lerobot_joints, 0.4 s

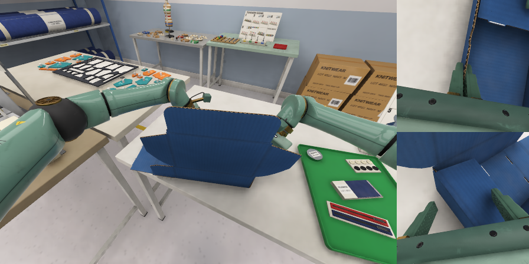R joints 88 35 -87 75 -85 100 -155, 505 -120 873, -43 55 -72, 46 81 35, 96. L joints 94 21 -93 65 -91 74 -75, 612 44 862, -1 -49 -87, -100 3 0, 3. Torso joints 248. Base. Head 7 44. Camera 186 11 1286, 71 9 -69, 13 -99 0
{"right_j1.pos": 88.5, "right_j2.pos": 35.2, "right_j3.pos": -87.3, "right_j4.pos": 75.1, "right_j5.pos": -85.2, "right_j6.pos": 99.7, "right_j7.pos": -154.6, "right_grip.pos": 88, "left_j1.pos": 94.2, "left_j2.pos": 21.1, "left_j3.pos": -92.8, "left_j4.pos": 65.4, "left_j5.pos": -91.1, "left_j6.pos": 74.1, "left_j7.pos": -75.1, "left_grip.pos": 2, "t1.pos": 247.9, "forward.pos": 0.0, "left.pos": 0.0, "turn_left.pos": 0.0, "pan.pos": 7.2, "tilt.pos": 44.0}

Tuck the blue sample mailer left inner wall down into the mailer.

{"right_j1.pos": 98.1, "right_j2.pos": 26.0, "right_j3.pos": -99.7, "right_j4.pos": 74.8, "right_j5.pos": -98.3, "right_j6.pos": 103.0, "right_j7.pos": -161.9, "right_grip.pos": 75, "left_j1.pos": 93.7, "left_j2.pos": 20.6, "left_j3.pos": -92.9, "left_j4.pos": 64.7, "left_j5.pos": -90.8, "left_j6.pos": 74.4, "left_j7.pos": -76.3, "left_grip.pos": 0, "t1.pos": 248.2, "forward.pos": 0.1, "left.pos": 0.0, "turn_left.pos": 0.0, "pan.pos": 7.3, "tilt.pos": 44.0}
